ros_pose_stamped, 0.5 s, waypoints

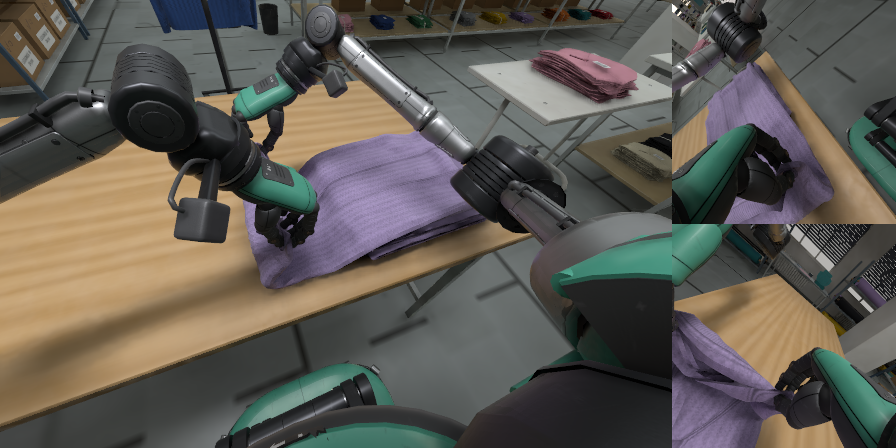R 559 -56 117, 1 16 -99, 1 99 16, 1, tips 16 42 122, 21 59 125, 4 58 124, -12 55 122, -27 56 109. L 355 -51 115, 0 17 -99, 0 99 17, 2, tips 16 -41 123, 21 -58 125, 4 -58 125, -13 -54 121, -28 -56 109. Base. Head -22 44. Camera 156 -31 426, 52 -27 -81, -37 -93 7
right_pose: {position: {x: 0.5587, y: -0.0561, z: 0.1173}, orientation: {x: 0.006, y: 0.997, z: 0.082, w: 0.002}}
right_gripper: {position: 0.0014}
right_thumb: {thumb_x: 0.0163, thumb_y: 0.0424, thumb_z: 0.1217}
right_index: {index_x: 0.0211, index_y: 0.0592, index_z: 0.1251}
right_middle: {middle_x: 0.0039, middle_y: 0.0584, middle_z: 0.1243}
right_ring: {ring_x: -0.0123, ring_y: 0.0553, ring_z: 0.1220}
right_little: {little_x: -0.0272, little_y: 0.0565, little_z: 0.1092}
left_pose: {position: {x: 0.3547, y: -0.0514, z: 0.1151}, orientation: {x: 0.002, y: 0.996, z: 0.084, w: 0.002}}
left_gripper: {position: 0.0022}
left_thumb: {thumb_x: 0.0157, thumb_y: -0.0406, thumb_z: 0.1226}
left_index: {index_x: 0.0211, index_y: -0.0579, index_z: 0.1248}
left_middle: {middle_x: 0.0039, middle_y: -0.0577, middle_z: 0.1248}
left_ring: {ring_x: -0.0130, ring_y: -0.0537, ring_z: 0.1214}
left_little: {little_x: -0.0279, little_y: -0.0557, little_z: 0.1093}
base: {forward: 0.0000, left: 0.0000, turn_left: 0.000}
head: {pan: -0.383, tilt: 0.769}

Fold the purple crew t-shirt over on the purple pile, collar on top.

right_pose: {position: {x: 0.5589, y: -0.0944, z: 0.1236}, orientation: {x: 0.007, y: 0.995, z: 0.095, w: -0.001}}
right_gripper: {position: 0.0000}
right_thumb: {thumb_x: 0.0171, thumb_y: 0.0513, thumb_z: 0.1183}
right_index: {index_x: 0.0202, index_y: 0.0518, index_z: 0.1227}
right_middle: {middle_x: 0.0040, middle_y: 0.0557, middle_z: 0.1232}
right_ring: {ring_x: -0.0122, ring_y: 0.0544, ring_z: 0.1217}
right_little: {little_x: -0.0275, little_y: 0.0569, little_z: 0.1092}
left_pose: {position: {x: 0.3554, y: -0.0896, z: 0.1218}, orientation: {x: 0.001, y: 0.995, z: 0.095, w: 0.004}}
left_gripper: {position: 0.0000}
left_thumb: {thumb_x: 0.0167, thumb_y: -0.0518, thumb_z: 0.1184}
left_index: {index_x: 0.0206, index_y: -0.0494, index_z: 0.1217}
left_middle: {middle_x: 0.0045, middle_y: -0.0544, middle_z: 0.1238}
left_ring: {ring_x: -0.0130, ring_y: -0.0540, ring_z: 0.1214}
left_little: {little_x: -0.0278, little_y: -0.0563, little_z: 0.1093}
base: {forward: -0.0001, left: -0.0001, turn_left: 0.000}
head: {pan: -0.382, tilt: 0.769}
